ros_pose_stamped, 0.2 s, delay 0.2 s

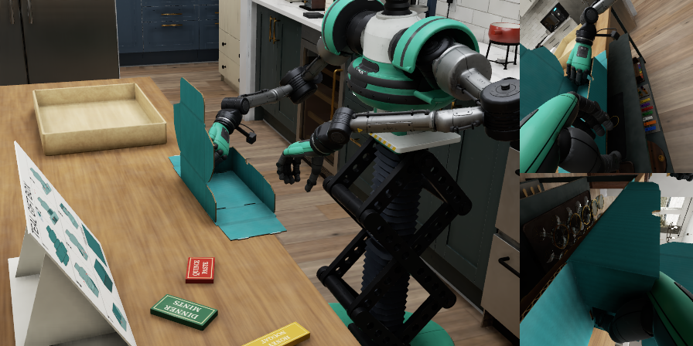R 521 -113 872, 77 0 -64, -1 100 -1, 0, tips 16 40 124, 21 52 126, 4 52 125, -12 51 121, -27 50 109. L 339 170 933, 4 -13 -99, -32 94 -14, 30, tips 15 -25 124, 21 -69 125, 4 -69 125, -12 -70 121, -28 -72 109. Base. Camera 930 1478 1552, -32 -87 -39, -94 34 2
right_pose: {position: {x: 0.5212, y: -0.1135, z: 0.8720}, orientation: {x: -0.008, y: 0.905, z: -0.003, w: 0.426}}
right_gripper: {position: 0.0000}
right_thumb: {thumb_x: 0.0155, thumb_y: 0.0403, thumb_z: 0.1238}
right_index: {index_x: 0.0210, index_y: 0.0523, index_z: 0.1262}
right_middle: {middle_x: 0.0043, middle_y: 0.0522, middle_z: 0.1250}
right_ring: {ring_x: -0.0123, ring_y: 0.0514, ring_z: 0.1205}
right_little: {little_x: -0.0265, little_y: 0.0499, little_z: 0.1090}
left_pose: {position: {x: 0.3394, y: 0.1696, z: 0.9330}, orientation: {x: -0.163, y: 0.984, z: -0.068, w: 0.012}}
left_gripper: {position: 0.0296}
left_thumb: {thumb_x: 0.0149, thumb_y: -0.0247, thumb_z: 0.1243}
left_index: {index_x: 0.0214, index_y: -0.0693, index_z: 0.1250}
left_middle: {middle_x: 0.0037, middle_y: -0.0692, middle_z: 0.1253}
left_ring: {ring_x: -0.0124, ring_y: -0.0698, ring_z: 0.1213}
left_little: {little_x: -0.0277, little_y: -0.0721, little_z: 0.1090}
base: {forward: 0.0000, left: 0.0000, turn_left: 0.000}

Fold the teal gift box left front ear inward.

right_pose: {position: {x: 0.5226, y: -0.1140, z: 0.8685}, orientation: {x: -0.008, y: 0.902, z: -0.002, w: 0.432}}
right_thumb: {thumb_x: 0.0184, thumb_y: 0.0720, thumb_z: 0.1077}
right_index: {index_x: 0.0190, index_y: 0.0299, index_z: 0.1150}
right_middle: {middle_x: 0.0038, middle_y: 0.0489, middle_z: 0.1234}
right_ring: {ring_x: -0.0121, ring_y: 0.0501, ring_z: 0.1198}
right_little: {little_x: -0.0247, little_y: 0.0476, little_z: 0.1079}
left_pose: {position: {x: 0.3359, y: 0.1684, z: 0.9254}, orientation: {x: -0.154, y: 0.986, z: -0.068, w: 0.011}}
left_gripper: {position: 0.0297}
left_index: {index_x: 0.0214, index_y: -0.0694, index_z: 0.1248}
left_middle: {middle_x: 0.0037, middle_y: -0.0693, middle_z: 0.1253}
left_ring: {ring_x: -0.0129, ring_y: -0.0699, ring_z: 0.1212}
left_little: {little_x: -0.0277, little_y: -0.0722, little_z: 0.1090}
base: {forward: 0.0000, left: 0.0001, turn_left: 0.000}
